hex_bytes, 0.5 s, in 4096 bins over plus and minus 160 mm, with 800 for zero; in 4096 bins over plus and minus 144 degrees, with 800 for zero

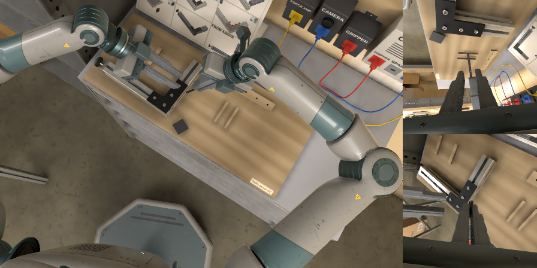R 5 858 348, -48 87 12, 85 50 -17, 4. L -62 843 360, 68 71 -19, 26 0 96, 22. Base. Camera 1867, 1 97 24, 100 -1 0

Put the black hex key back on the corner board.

7FE7FA804800800800FFF7FE7FF8D6800800800D2F800800800
